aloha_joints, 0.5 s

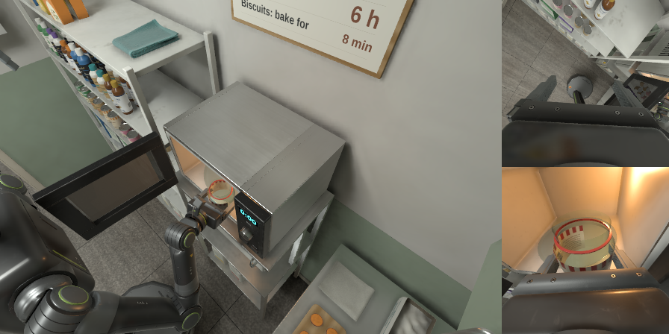R joints 28 21 132 21 -83 -164, 585 -217 1274, 93 21 -31, 20 -98 -5, 89. L joints 27 137 79 -42 108 34, 313 487 1584, 27 -5 -96, 53 -83 20, 110. Torso joints 864. Camera 326 -611 2011, 44 44 -79, 69 -72 -2
[0.477, 2.388, 1.382, -0.738, 1.888, 0.590, 1.00, 0.487, 0.365, 2.301, 0.361, -1.451, -2.865, 0.81, 0.864]

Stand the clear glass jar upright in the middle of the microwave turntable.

[0.479, 2.387, 1.382, -0.739, 1.889, 0.591, 1.00, 0.509, 0.066, 2.107, -0.139, -1.255, -2.884, 0.67, 0.864]
